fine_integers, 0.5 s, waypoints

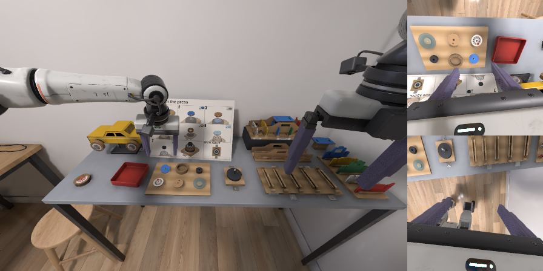R 404 -173 271, 0 0 -100, 0 -100 0, 128. L 497 287 145, 14 18 -97, -40 91 11, 88. Base. Camera 155 24 502, 79 22 -57, 27 -96 0
40449,-17310,27119,-31415,-11,-2,12800,49689,28705,14531,-5895,28983,2275,8800,0,0,0

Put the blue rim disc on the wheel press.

40447,-17332,27080,-31414,-7,2,12800,50711,29285,5133,-10153,25443,3014,5733,-8,-1,1
